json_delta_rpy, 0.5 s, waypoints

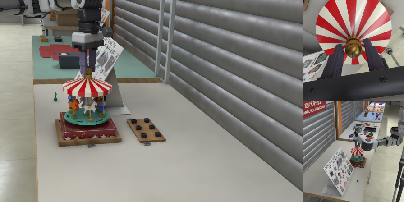R 643 -62 223, 0 1 -100, -67 -74 0, 36. Base. Camera 486 -1218 509, 30 90 -31, 95 -29 7

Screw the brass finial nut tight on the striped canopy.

{"arm": {"position": {"x": 0.0, "y": 0.0, "z": 4.0}, "rotation": {"roll": -0.2, "pitch": -0.1, "yaw": 39.1}}, "base": {"forward": 0.3, "left": 0.0, "turn_left": 0.0}}
